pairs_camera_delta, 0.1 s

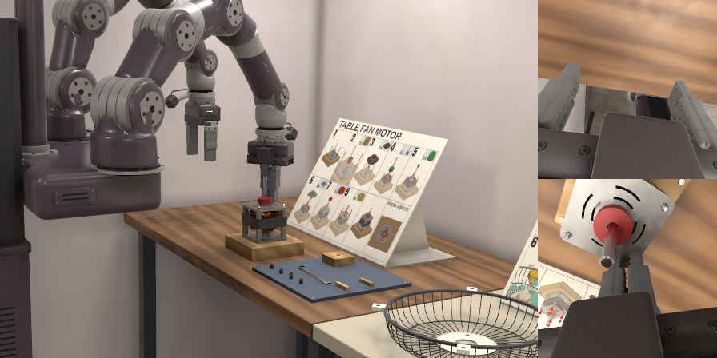R 3 37 1896, -1 98 19, -93 -8 35, 8. L -167 -65 2082, -1 98 18, 49 17 -86, 94. Base. Camera 493, 2 -98 -18

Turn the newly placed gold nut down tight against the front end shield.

R: position x=-1 y=+0 z=+0 rotation rx=+0.0 ry=-2.0 rz=-0.3 grip=+10 | L: position x=+0 y=+0 z=+0 | base forward=+0 left=+0 turn_left=+0.0
